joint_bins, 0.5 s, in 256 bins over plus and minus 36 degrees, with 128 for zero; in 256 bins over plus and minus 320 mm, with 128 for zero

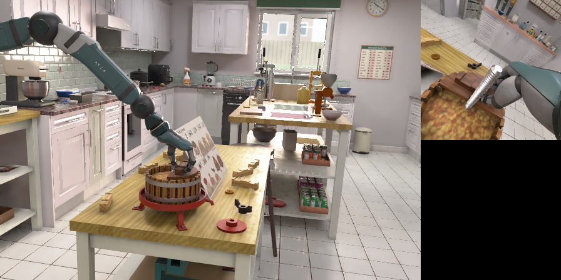R joints 102 66 69 7 22, -65 -718 176, 20 -10 -97, -48 -88 -1, 18, tips 15 30 124, 22 63 125, 4 65 125. Torso joints 811. Base. Camera -1250 -462 531, 94 -28 -21, -28 -96 4

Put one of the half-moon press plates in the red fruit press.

128 134 125 126 128 7 128 128 128 128 128 128 128 128 128 128 128 128 128
